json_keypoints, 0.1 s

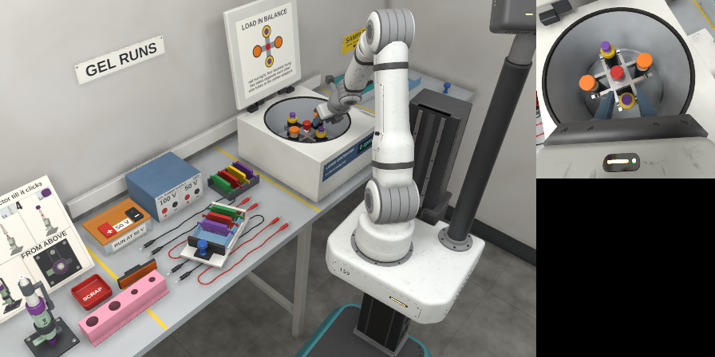R -287 -426 204, -23 -54 -81, -92 39 0, 40. Base. Camera 961 316 1117, -61 -48 -63, -62 78 0
{"arm": {"points": [-259.2, -361.2, 300.3, -259.8, -438.0, 203.4, -314.6, -414.7, 203.6]}, "base": [0.0, 0.0, 0.000]}

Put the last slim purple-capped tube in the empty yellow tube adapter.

{"arm": {"points": [-251.8, -362.9, 340.5, -238.9, -446.3, 244.0, -322.0, -410.8, 244.5]}, "base": [0.1, 0.0, 0.000]}
